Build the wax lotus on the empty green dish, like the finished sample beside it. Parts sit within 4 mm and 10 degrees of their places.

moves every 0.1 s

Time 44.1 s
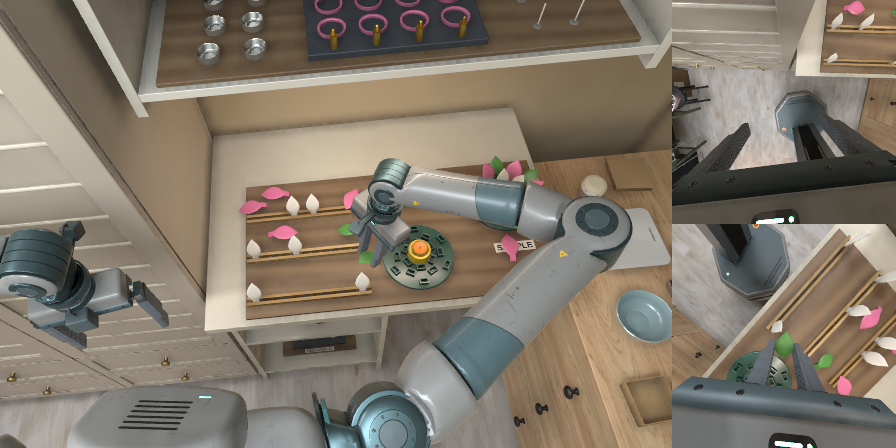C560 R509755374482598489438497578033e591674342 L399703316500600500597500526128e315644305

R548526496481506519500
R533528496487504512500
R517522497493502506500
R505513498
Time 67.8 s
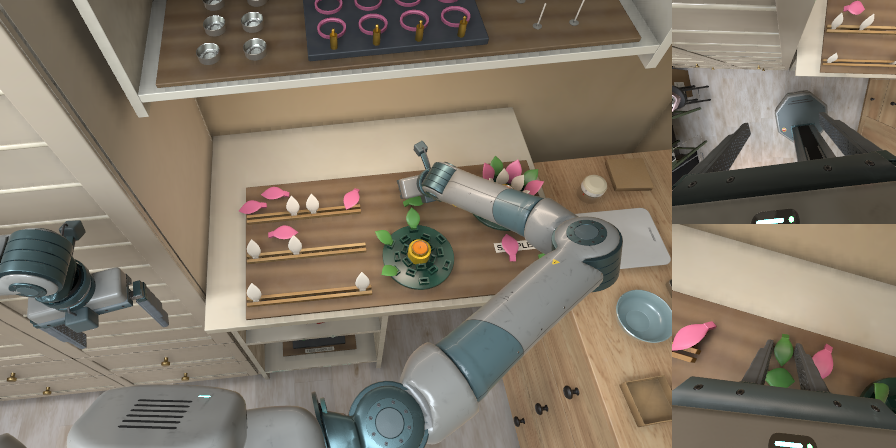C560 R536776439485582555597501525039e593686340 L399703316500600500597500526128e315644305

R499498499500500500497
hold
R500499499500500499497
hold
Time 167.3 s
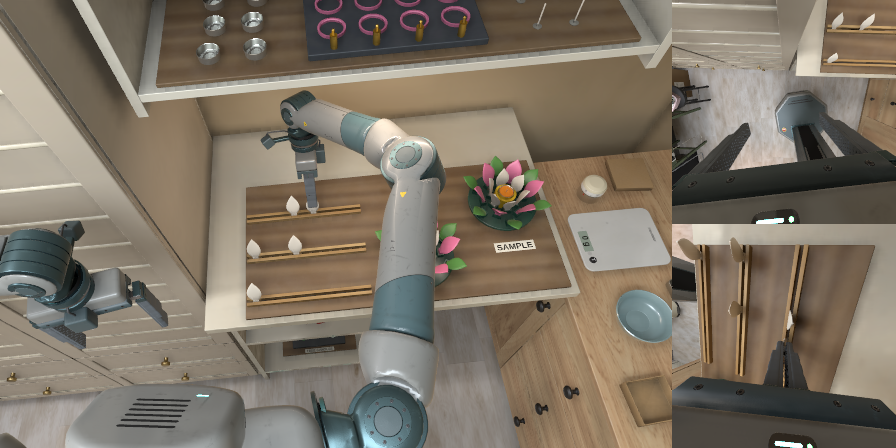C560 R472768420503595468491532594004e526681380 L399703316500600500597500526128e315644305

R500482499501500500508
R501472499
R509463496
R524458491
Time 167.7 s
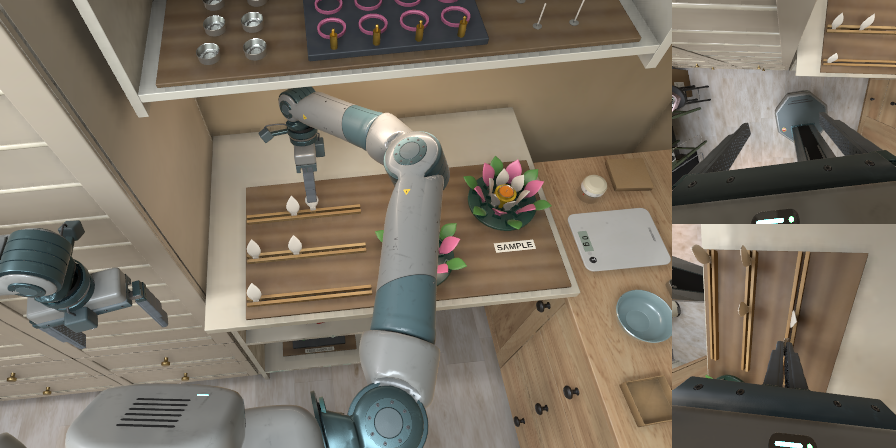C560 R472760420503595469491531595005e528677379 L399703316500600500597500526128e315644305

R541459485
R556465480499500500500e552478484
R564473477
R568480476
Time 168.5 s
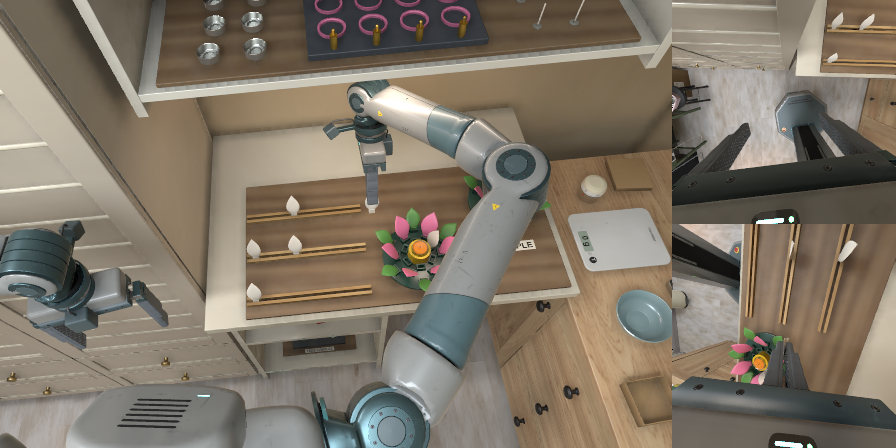C560 R512744405503595469491531595005e567668362 L399703316500600500597500526128e315644305

R568509475e549508466
R563521477
R549531482
R530537489
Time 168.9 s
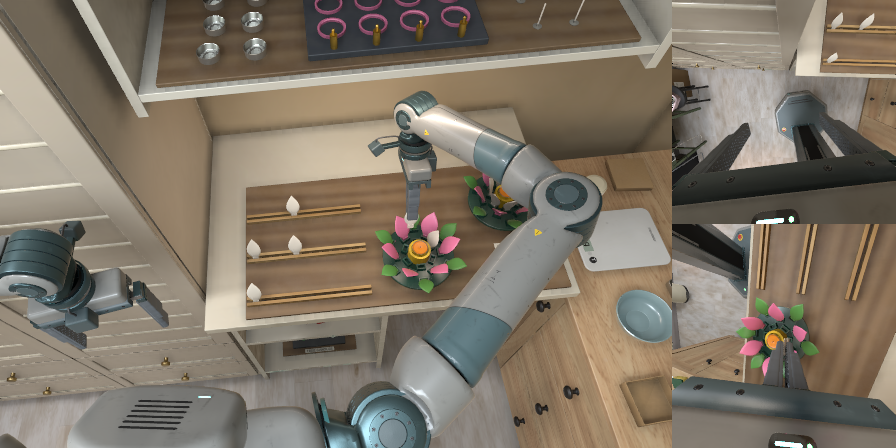C560 R534750397503595469491531595005e582672350 L399703316500600500597500526128e315644305

R513534494
R503525497
R499514498
hold
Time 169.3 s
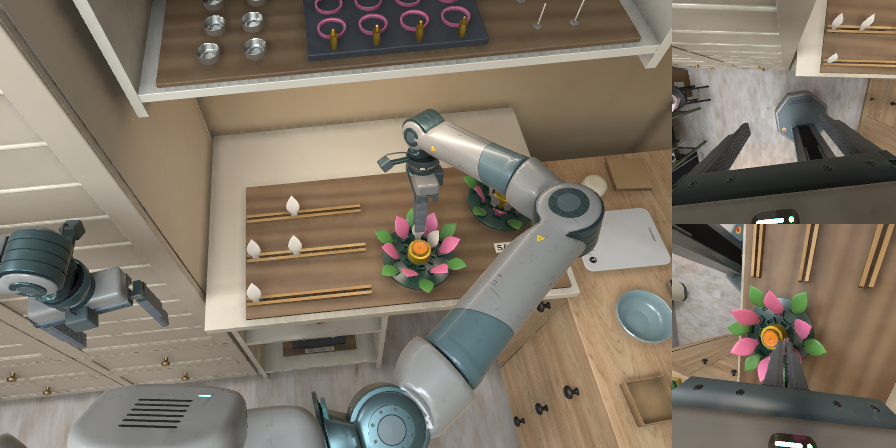C560 R537760395503595469491532594005e584676349 L399703316500600500597500526128e315644305

hold
R500499499
hold
hold
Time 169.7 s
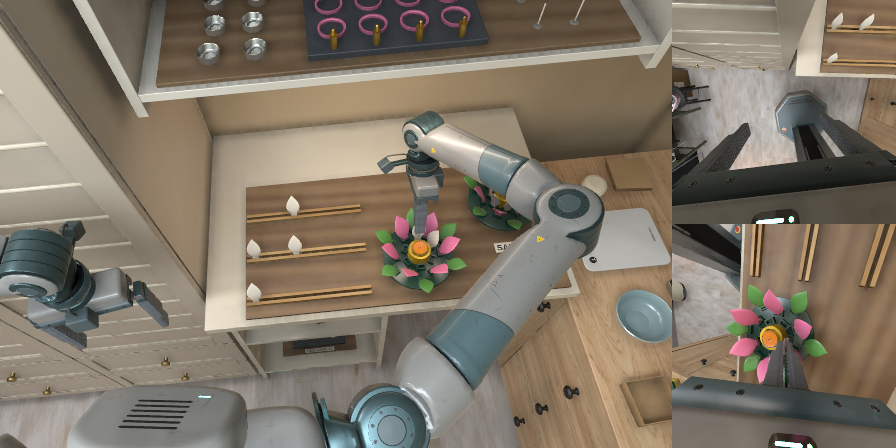C560 R537760395503595469491531595005e584676349 L399703316500600500597500526128e315644305

hold
hold
R498498499
hold
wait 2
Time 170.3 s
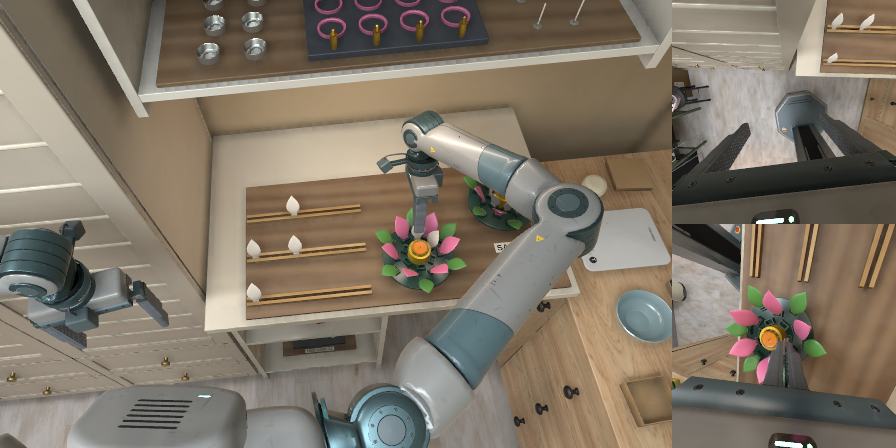C560 R537760396503595469491531595005e584676349 L399703316500600500597500526128e315644305

hold
R499500499500501500500
R498503499499502499500
R498507499
R499511499
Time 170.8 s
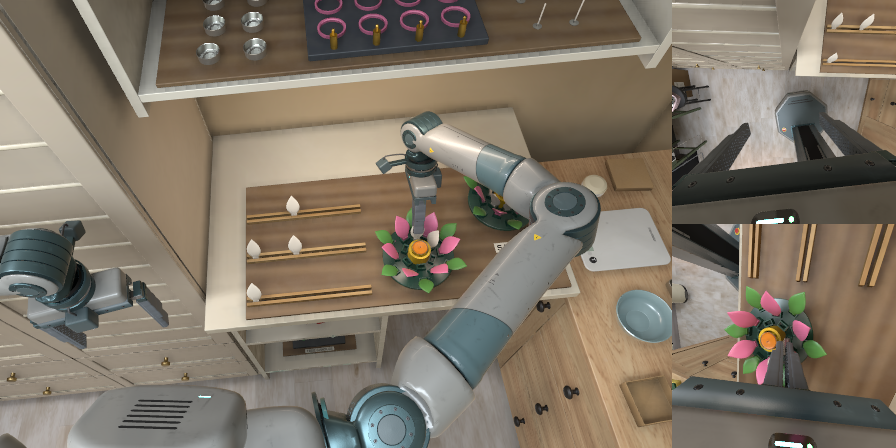C560 R536762396503595468493532594005e583677350 L399703316500600500597500526128e315644305

R499510499
R500508499
hold
R499501499
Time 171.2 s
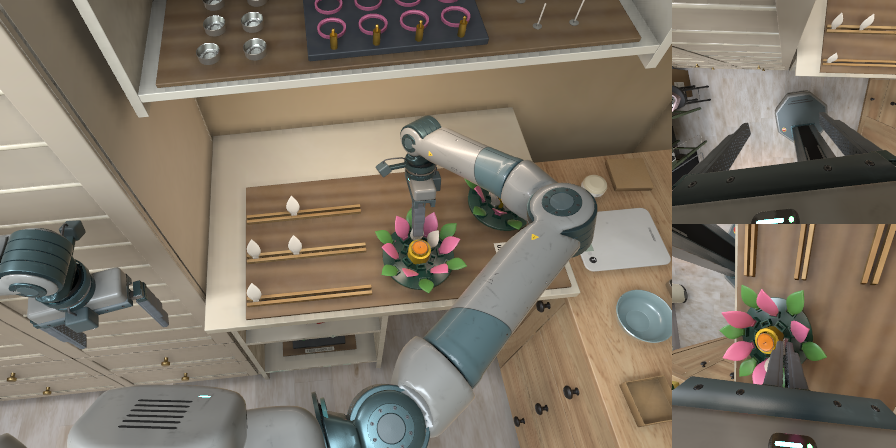C560 R537765396503595468493532594005e583678351 L399703316500600500597500526128e315644305

hold
hold
R499499499500500500512
hold
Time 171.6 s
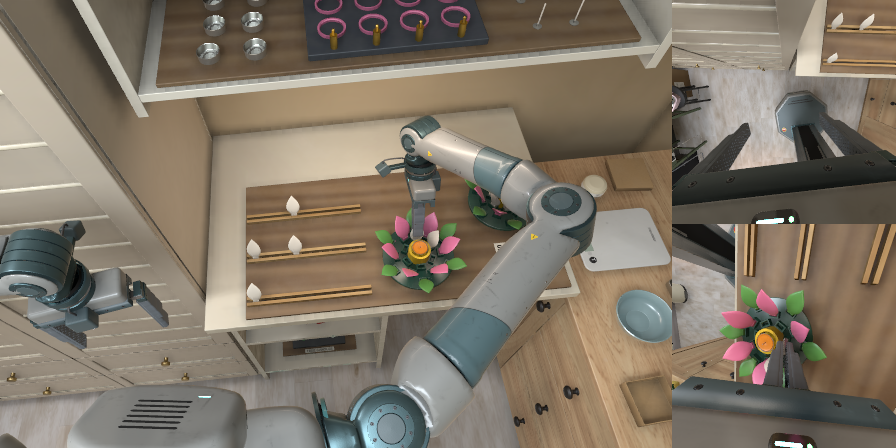C560 R536765396504594467493533594016e583678351 L399703316500600500597500526128e315644305

hold
hold
R500498499
R499493500
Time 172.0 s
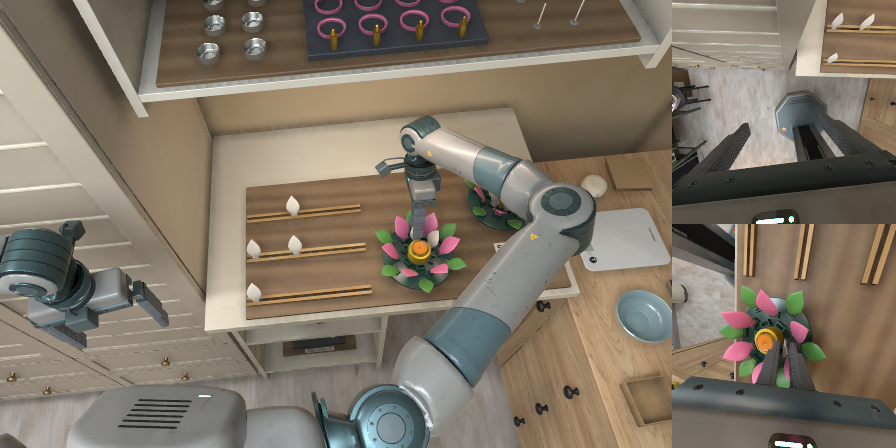C560 R536765396504595468493533594017e583678351 L399703316500600500597500526128e315644305

R499487502
R498478505e495489503
R495471509
R482467513
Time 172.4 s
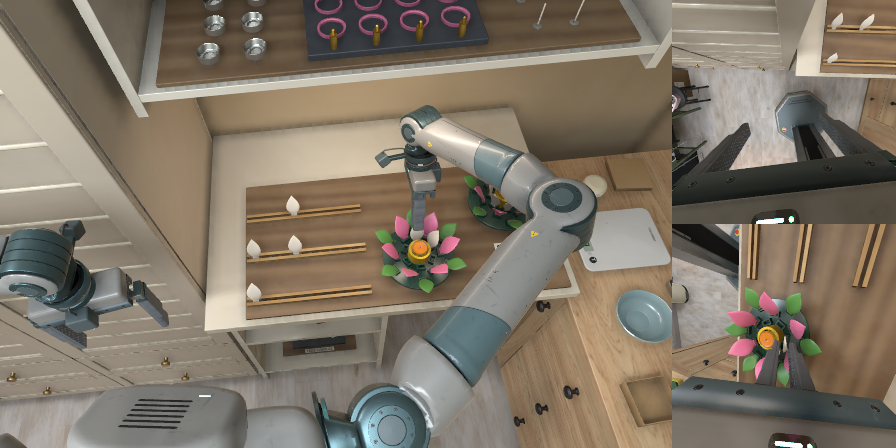C560 R536758398503595468493533594017e582675351 L399703316500600500597500526128e315644305

R465468517
R448477519499499500500
R438485519
R432493519e443493535
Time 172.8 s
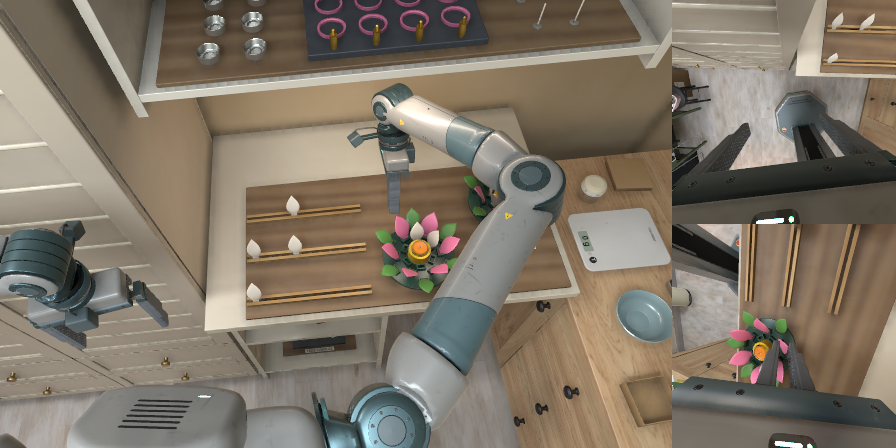C560 R519750406504594466492534594017e570671360 L399703316500600500597500526128e315644305

R430497518499499500500
R430498518
R430500518
R430501518499499501500
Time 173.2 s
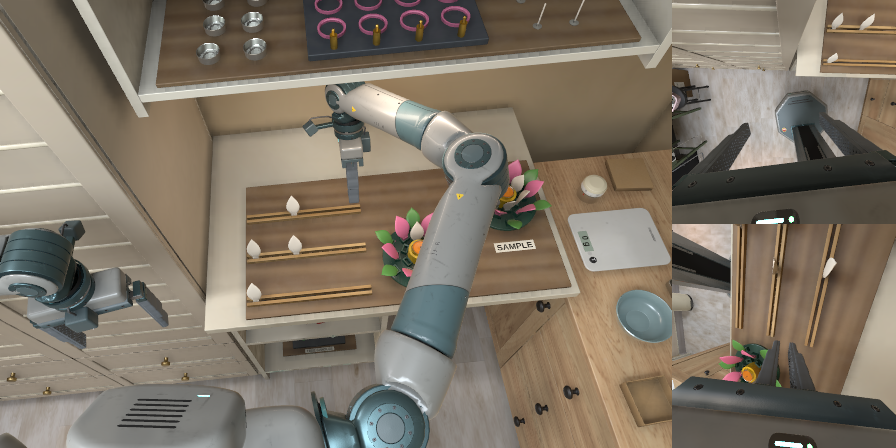C560 R495750413504594465492535593017e550670372 L399703316500600500597500526128e316644305

R430502518
R430504518
R430505518
R434507516500499500500e421514510
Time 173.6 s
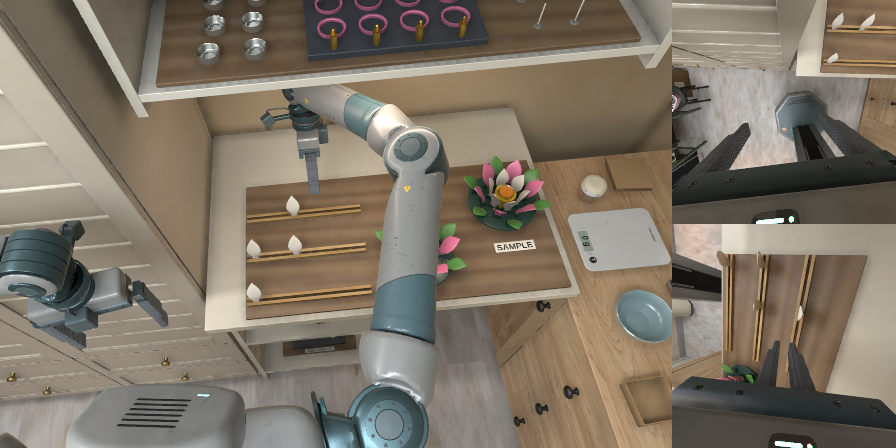C560 R472752421504593464491536593017e527674379 L399703316500600500597500526128e316644305

R441509512
R459511506
R479511501
R494508498
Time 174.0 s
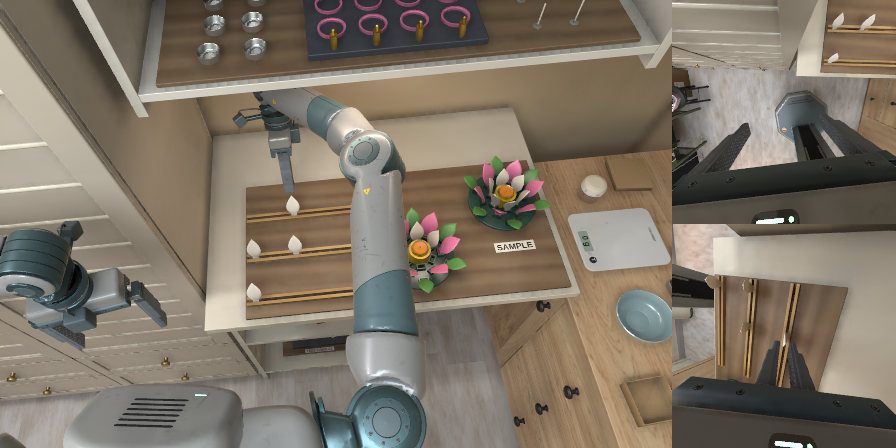C560 R458756423504593464490537593017e508678381 L398703316500600500597500526128e316644305

hold
hold
hold
hold
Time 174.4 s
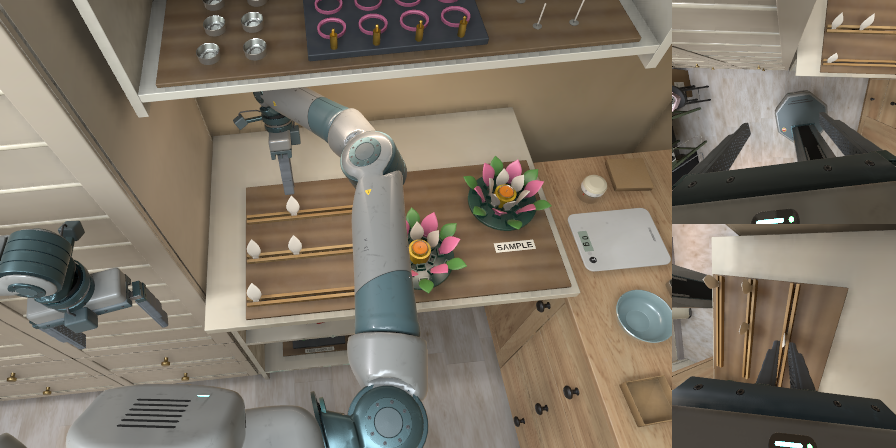C560 R458756423504593464490536593017e508679381 L399703316500600500597500526128e315644305

hold
hold
R502500499
hold
hold
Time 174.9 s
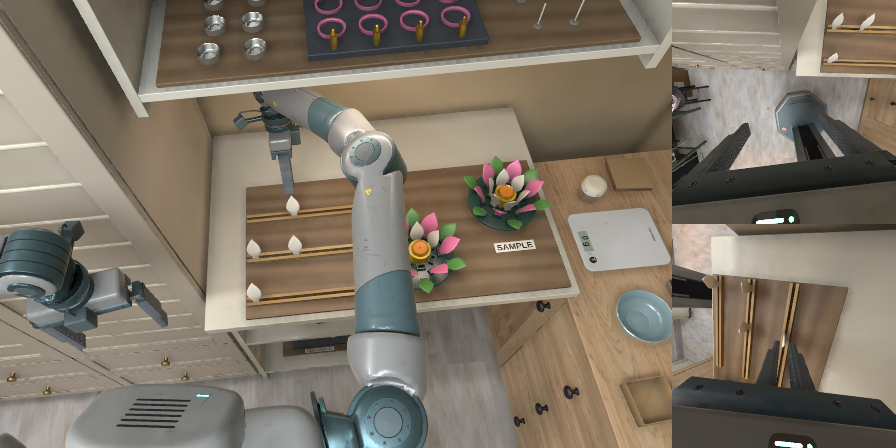C560 R458757423504593464490536593017e508679381 L399703316500600500597500526128e315644305

hold
hold
R502509494500501500500
R502518490500502500500
R503525487502502501500
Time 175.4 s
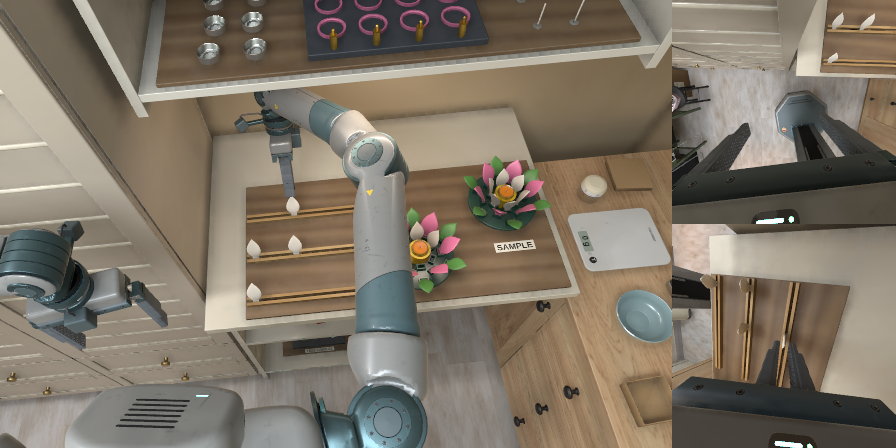C560 R459759422504593464491536593017e510680381 L398703316500600500597500526128e315644305

R502525487504501501500
R502520489504500501500
R501514492503500501500
R501507495502500500500
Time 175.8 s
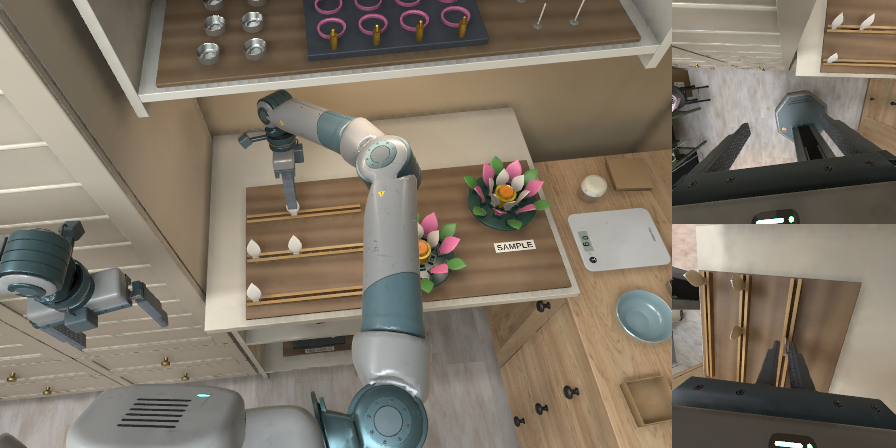C560 R459767419503595468491532594017e515682381 L399703316500600500597500526128e315644305

hold
hold
hold
R500499499500500501497
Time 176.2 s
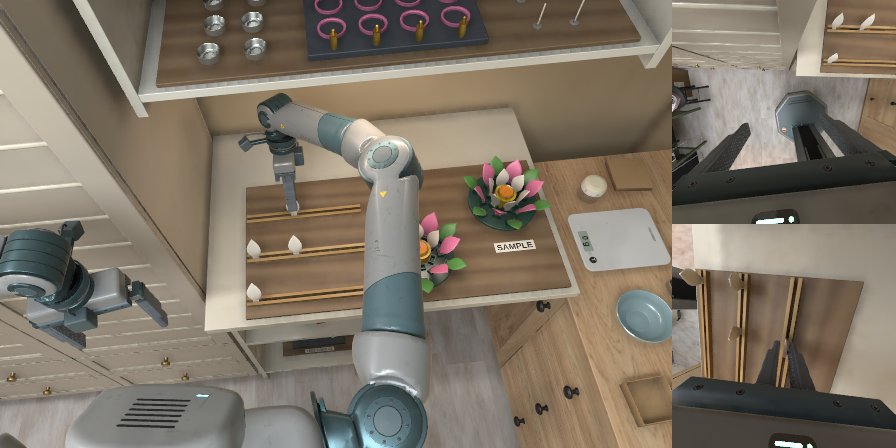C560 R459768418503595469491532594017e516682381 L399703316500600500597500526128e315644305

hold
R500499499500500500497
hold
R500499499500500500497
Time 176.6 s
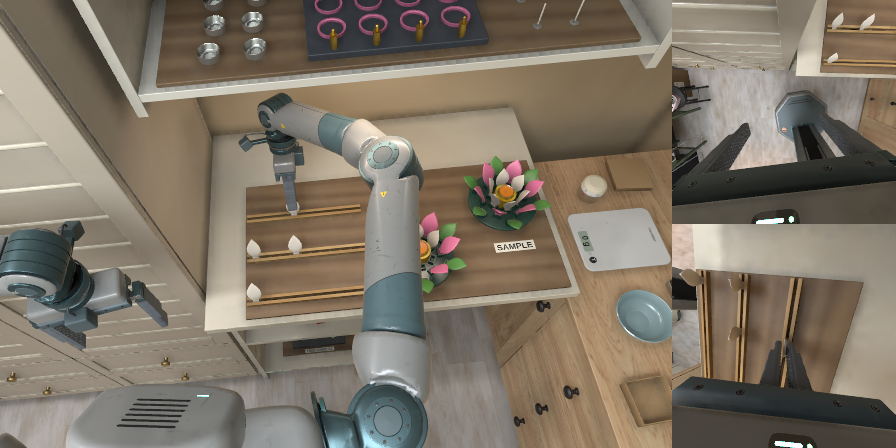C560 R459768418503595468491532594011e516682381 L399703316500600500597500526128e315644305

hold
R501498499500500500497
R501493499
R501487499
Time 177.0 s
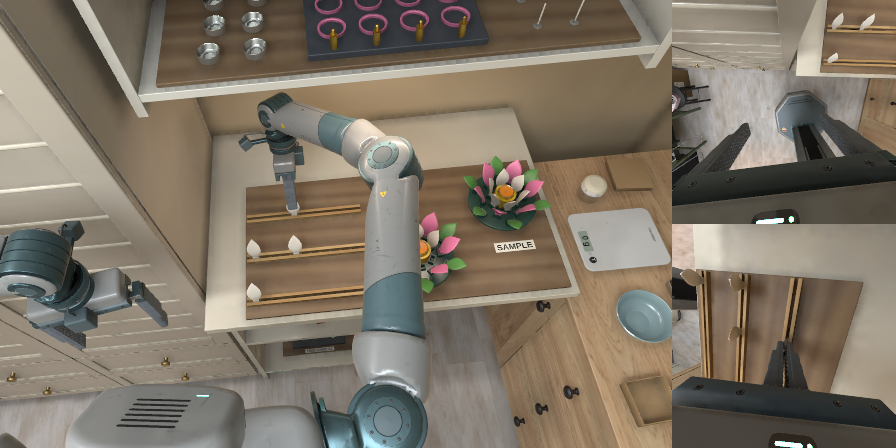C560 R459767418503595468491532594004e516682381 L399703316500600500597500526128e315644305

R500476499
R503468497501502499500
R516465491504514496508e524471495
R531467483507527493500
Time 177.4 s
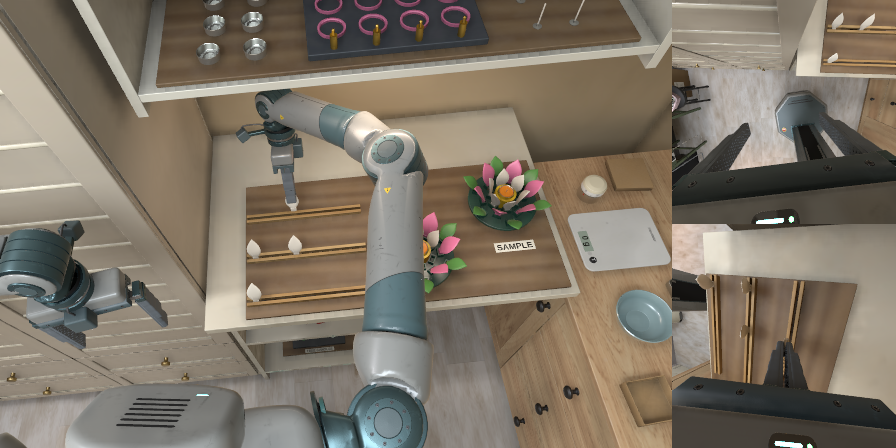C560 R460758418503595470496530595004e519675381 L398703316500600500597500526128e315644305

R543474478509538491500
R547480476510543491500
R545486476509545491500
R542489477509545492500
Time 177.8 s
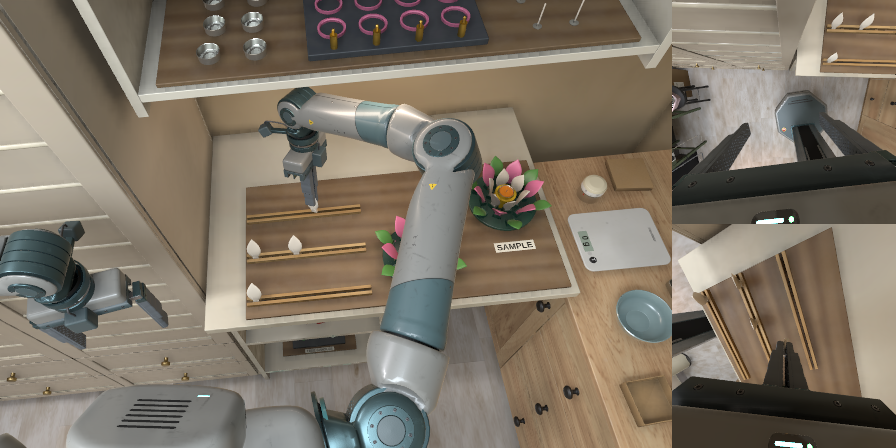C560 R475751410502598480543517589005e540664374 L399703316500600500597500526128e315644305

R540490478509545493500e546478478
R538490480509546495500e544479476
R537491480509546496500e545489476
R537492480509546497500e546499476
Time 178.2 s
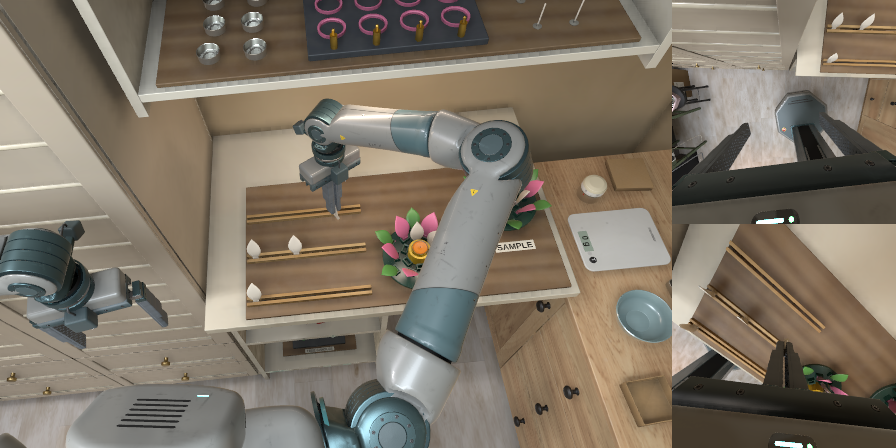C560 R488748403500600490584505555005e557657365 L399703316500600500597500526128e315644305

R537492480509546498500
R536493481509546499500e546507473
R535493481509546501500e545513472
R535494481509546502500
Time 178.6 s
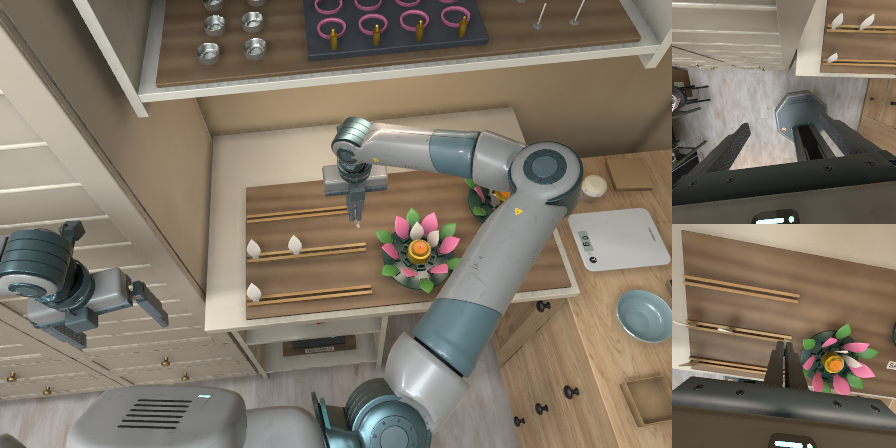C560 R500746396499600502600501504005e573659355 L399703316500600500597500526128e315644305

R536494481508546503500
R537494480508546504500
R537495480508546506500
R537496479508546507500
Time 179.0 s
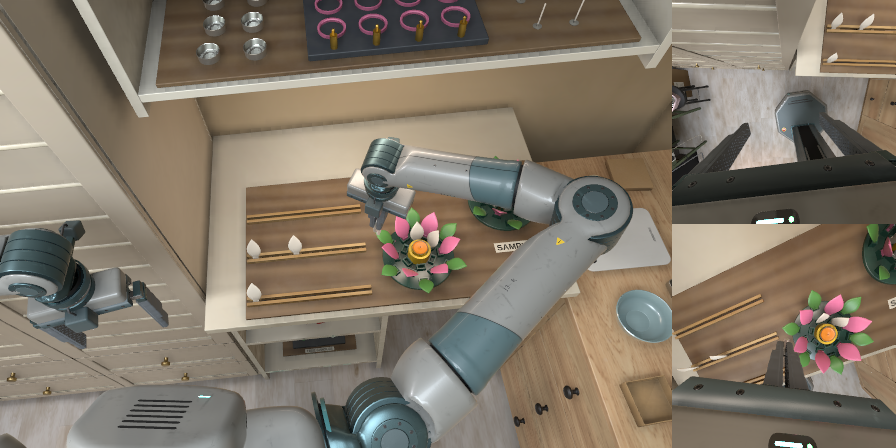C560 R513744390498599513587508452005e588664342 L399703316500600500597500526128e315644305

R539497479507546508500
R541498478507546509500
R545501476507545511500
R546506475507544511500
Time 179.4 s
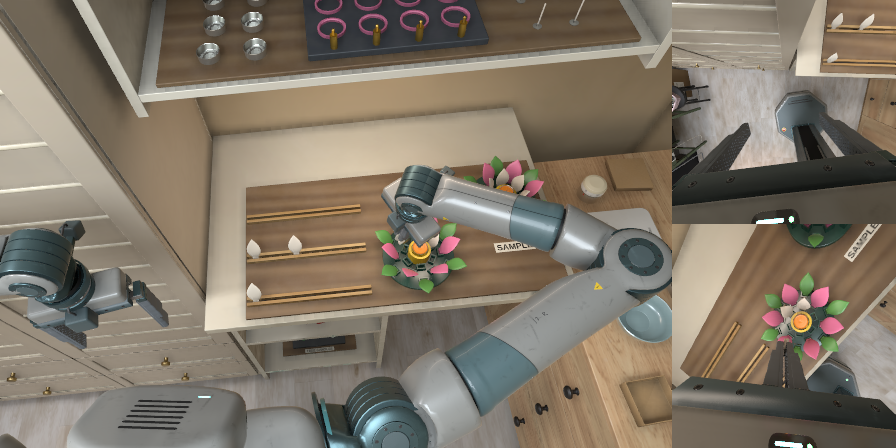C560 R527744382497597523549522415005e602676324 L399703316500600500597500526128e315644305

R540517478506538511500
R529529483505530509500
R516536490503518505500
R507535495
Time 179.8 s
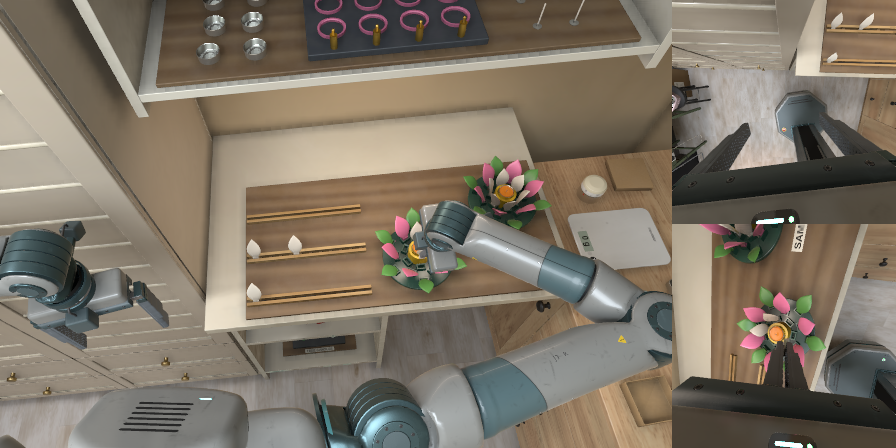C560 R538752376496595531511531406005e610689307 L399703316500600500597500526128e315644305

R501527498
R500518499
R499509499
hold
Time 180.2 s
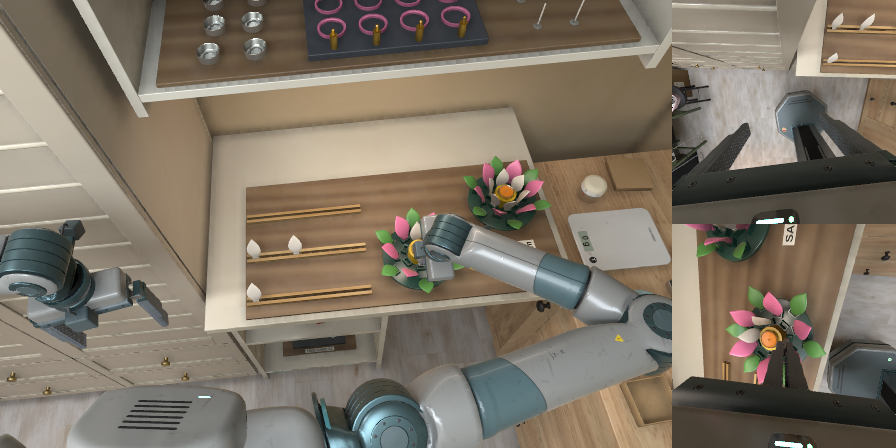C560 R538760376497595531509531405005e610690306 L399703316500600500597500526128e315644305

hold
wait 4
R499498499
R498498499
hold
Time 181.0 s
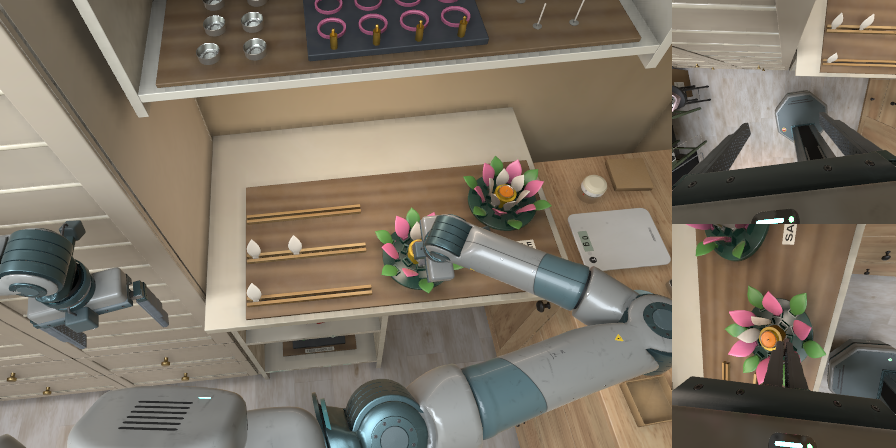C560 R538760376497595531509531405005e610689307 L399703316500600500597500526128e315644305

hold
hold
R500500499
R501502499500500499500
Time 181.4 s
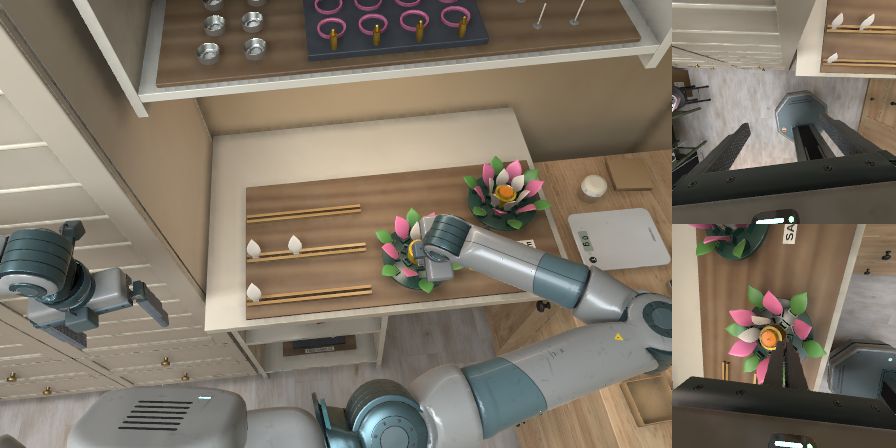C560 R538760376497595531509531405005e610689307 L399703316500600500597500526128e315644305

R501503499
R500503499
R499505499
R499508498
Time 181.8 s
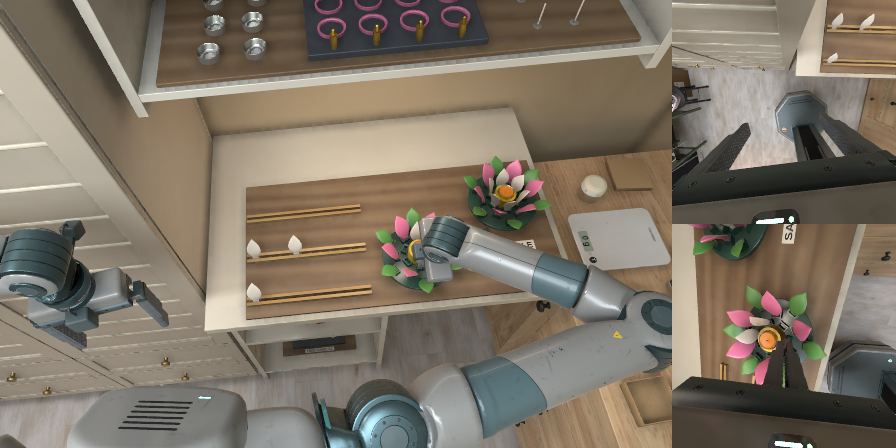C560 R538762376498595531509531405005e610689308 L399703316500600500597500526128e315644305

R499508498
R500507499
hold
hold
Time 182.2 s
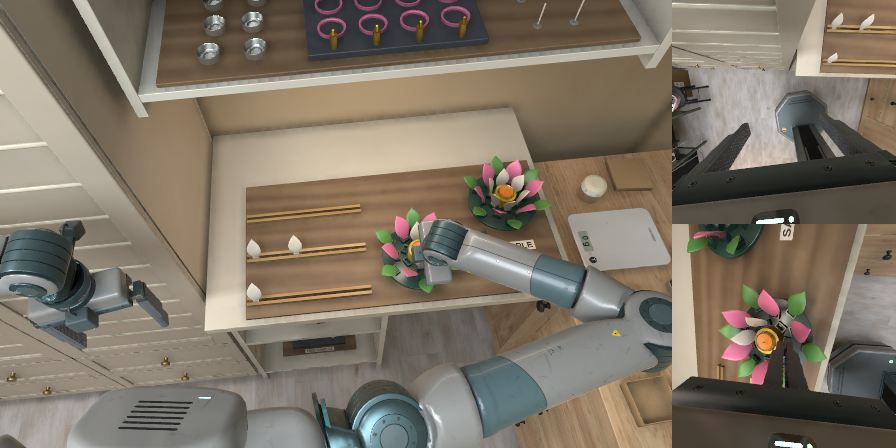C560 R538765376498595531509531405005e610689308 L399703316500600500597500526128e315644305

hold
hold
R499499499500500500512
hold
hold
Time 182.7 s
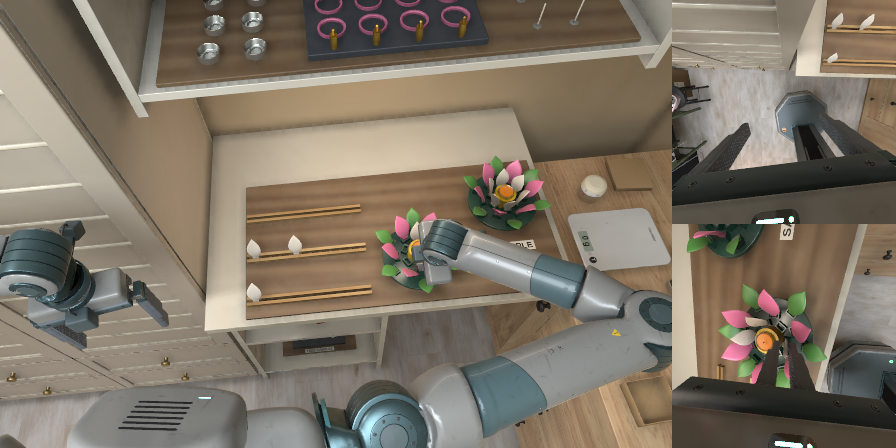C560 R538765376498595531509531405017e610689308 L399703316500600500597500526128e315644305

hold
R500496497
R500491496
R500482493
R500472490
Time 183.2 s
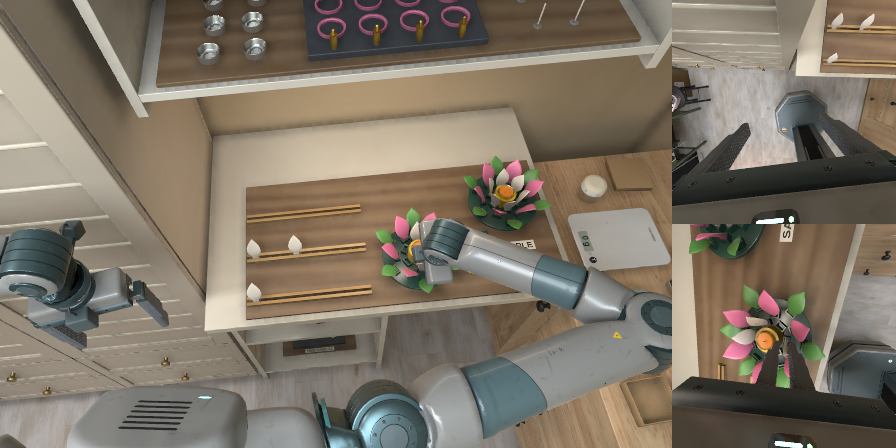C560 R538762375497595531509531405017e610690307 L399703316500600500597500526128e315644305

R496466489
R487463491498500499500
R472470498494500499500
R453481507490500498500
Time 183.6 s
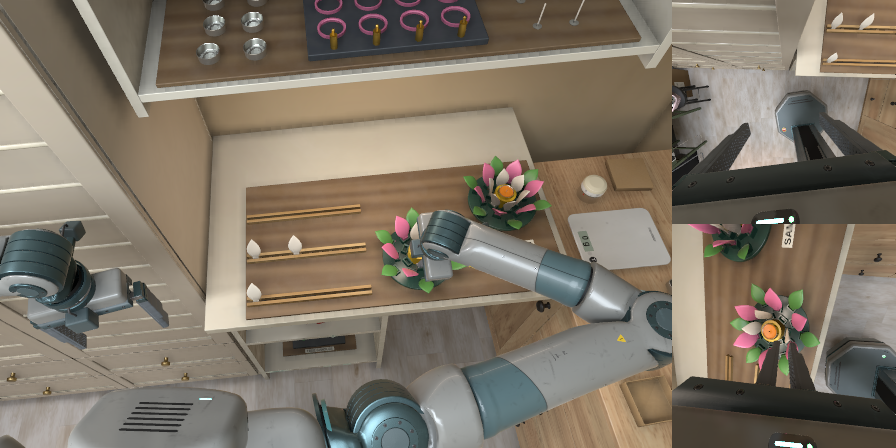C560 R535751372498596529509529405017e609687310 L399703316500600500597500526128e315644305

R438492514486500498500e452459587
R430498518483500498500e438462592
R427501519481500498500e429468587
R427502519480500498500e423473579
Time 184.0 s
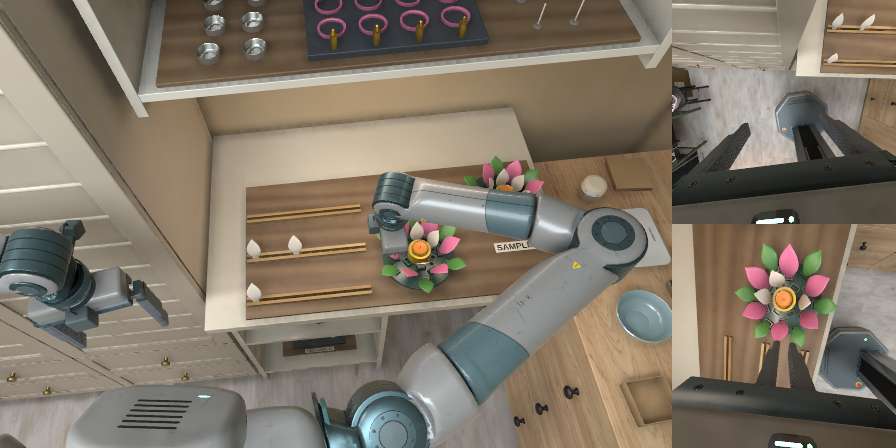C560 R513750379500599510510510401017e592673340 L399703316500600500597500526128e315644305

R427502519480500498500e419478570
R427502519480500499500e416483561
R427502519481500499500
R427503519482500499500
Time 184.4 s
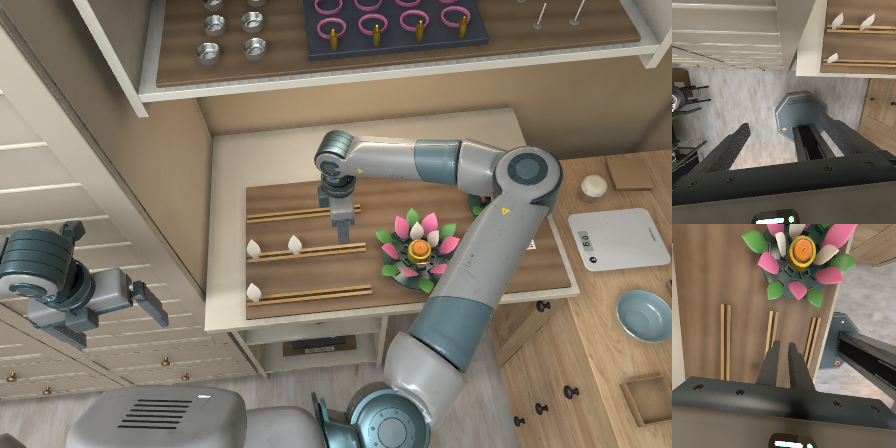C560 R489751387502599486509486401017e564666364 L399703316500600500597500526128e316644305

R429505518484500498500
R432507517486500499500
R445509512489500499500
R465511505
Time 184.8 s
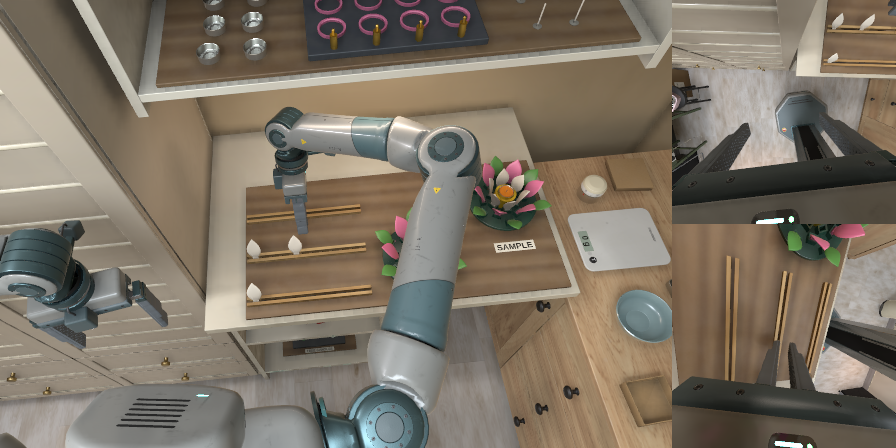C560 R466753394503594467509467406017e537670376 L398703316500600500597500526128e316644305

R484511500497500500500
hold
hold
hold
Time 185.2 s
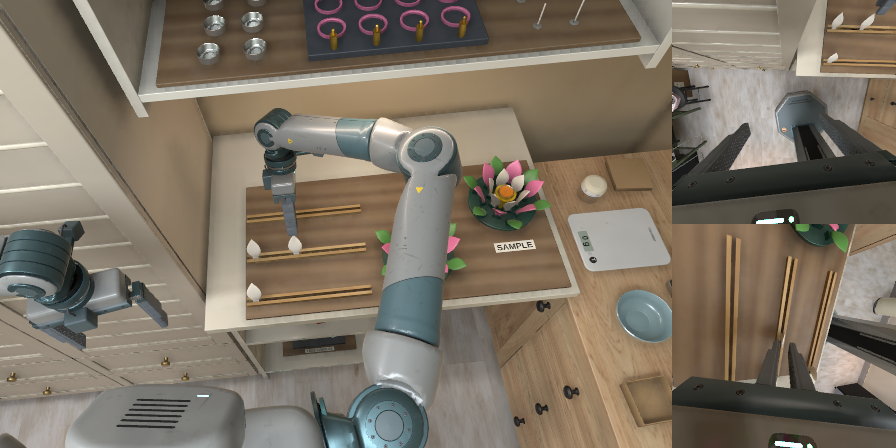C560 R461756394504593464509464407017e532673378 L399703316500600500597500526128e315644305

hold
hold
hold
hold
R502499499
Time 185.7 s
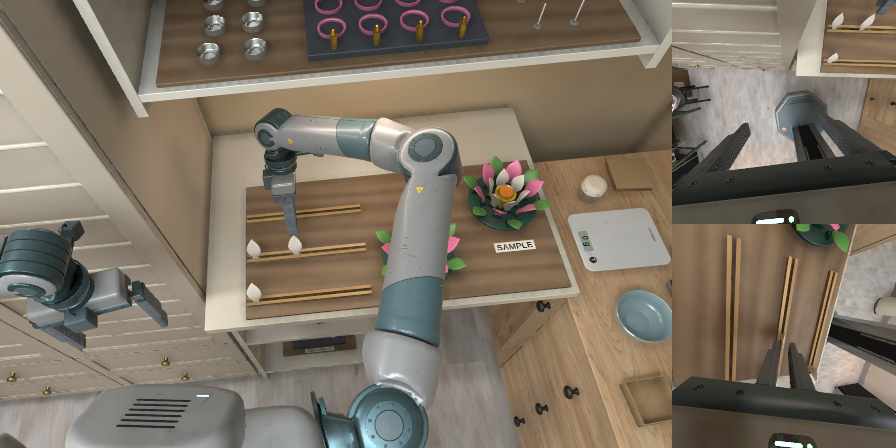C560 R461756394503594465509465407017e532673378 L399703316500600500597500526128e315644305

hold
hold
hold
R500509496
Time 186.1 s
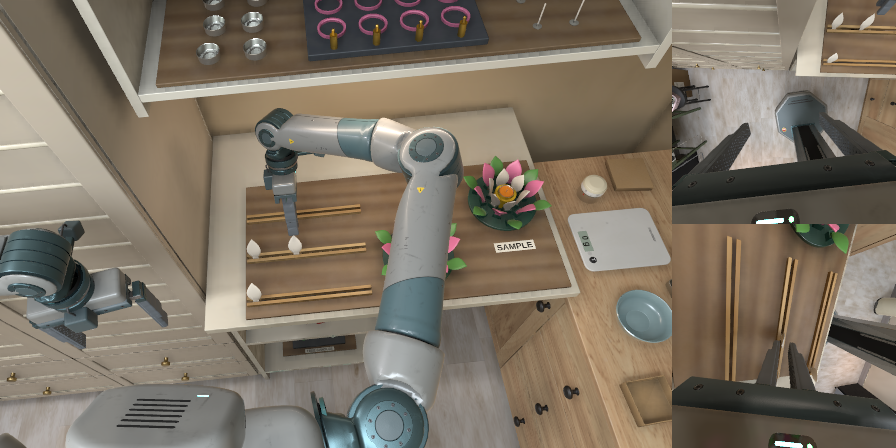C560 R462756394503594465509465407017e532673378 L399703316500600500597500526128e315644305

R499519492499501500500
R500526489501501500500
R500525488503500501500
R501520490504500501500
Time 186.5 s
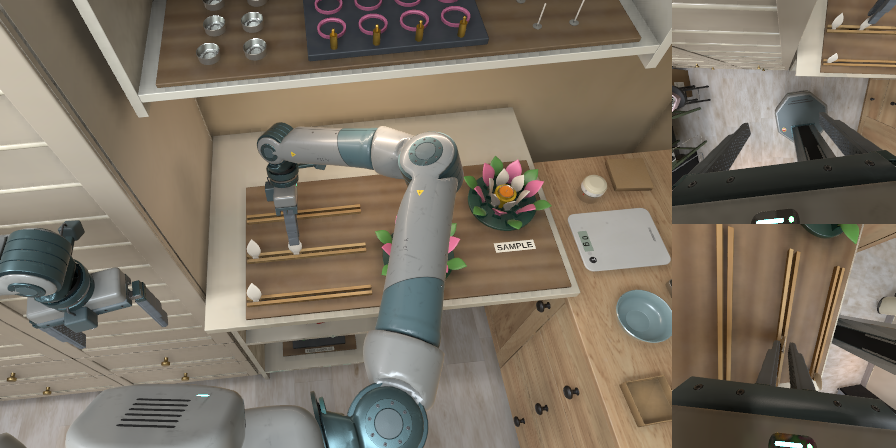C560 R462765391503594466509466406017e533676378 L399703316500600500597500526128e315644305

R501514492504500501500
R501508495
hold
hold
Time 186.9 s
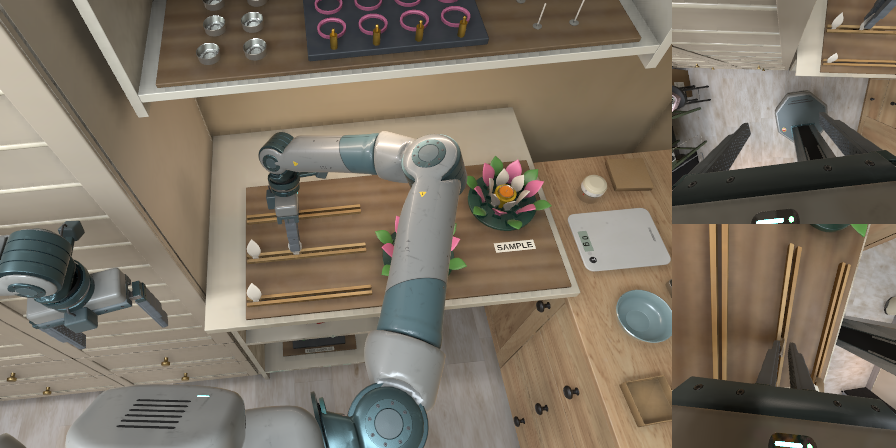C560 R462768390503595469509469405017e535678378 L399703316500600500597500526128e315644305

hold
hold
R500499499500500500497
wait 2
R500499499500500500497
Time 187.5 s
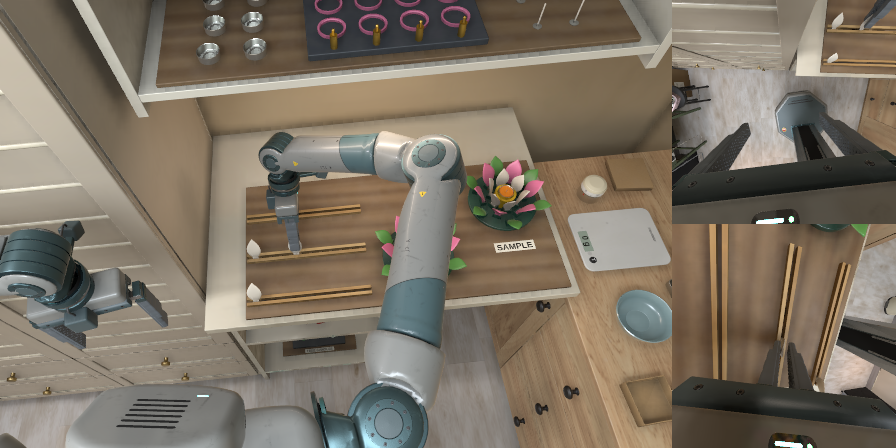C560 R462768390503595469509469405014e535678378 L399703316500600500597500526128e315644305

hold
R501499499500500500497
hold
R501499499500500500497
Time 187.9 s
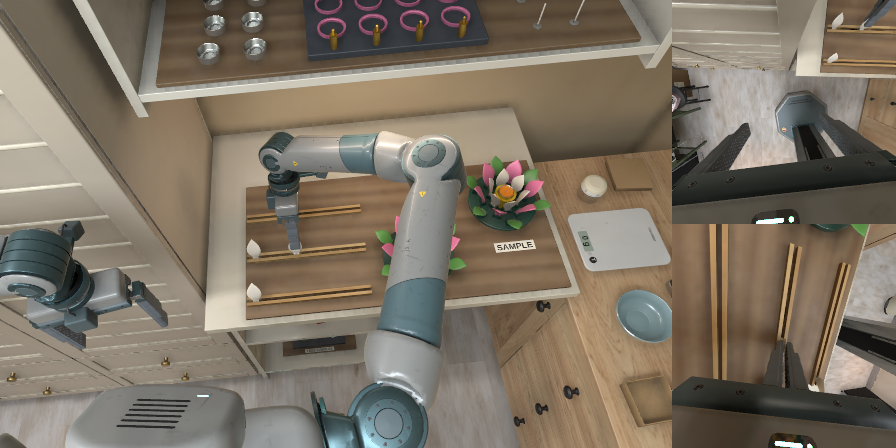C560 R462768390503595469509468406005e535678378 L399703316500600500597500526128e315644305

R500499499
hold
R500496499
R500491499
R500481499500500500508
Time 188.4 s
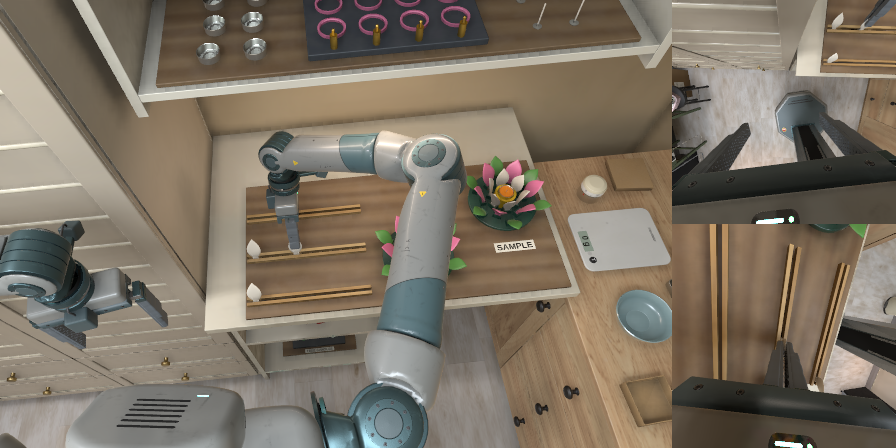C560 R462767390503595468509468406004e535677378 L399703316500600500597500526128e315644305

R500470499
R511460499501496500500e509477495
R532454500502488500500e524474490
R552454500502480501500e537474485
